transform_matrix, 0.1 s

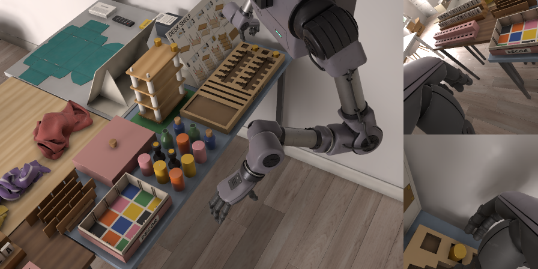R -138 -643 122, -4 0 -100, -90 -44 3, 44, tips 15 17 124, 23 76 125, 5 76 125, -11 40 66, -27 38 59. L 333 300 322, -6 7 -100, -99 13 7, 96, tips 15 12 123, 26 -105 124, 5 -106 125, -16 -106 122, -40 -102 103. Base. Camera 564 931 1377, -17 -65 -75, -93 35 -9
right matrix: 0.435 -0.900 -0.035 -0.138 -0.900 -0.436 -0.001 -0.643 -0.014 0.032 -0.999 0.122; gripper: 0.044; thumb: 0.015 0.017 0.124; index: 0.023 0.076 0.125; middle: 0.005 0.076 0.125; ring: -0.011 0.040 0.066; little: -0.027 0.038 0.059
left matrix: -0.132 -0.989 -0.061 0.333 -0.989 0.128 0.070 0.300 -0.062 0.070 -0.996 0.322; gripper: 0.096; thumb: 0.015 0.012 0.123; index: 0.026 -0.105 0.124; middle: 0.005 -0.106 0.125; ring: -0.016 -0.106 0.122; little: -0.040 -0.102 0.103
base: 0.000 0.000 0.000

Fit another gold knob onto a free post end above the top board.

right matrix: 0.372 -0.928 -0.004 -0.168 -0.928 -0.372 -0.004 -0.642 0.002 0.006 -1.000 0.095; ring: -0.011 0.040 0.065; little: -0.027 0.037 0.058
left matrix: -0.132 -0.989 -0.061 0.333 -0.989 0.128 0.071 0.301 -0.063 0.069 -0.996 0.322
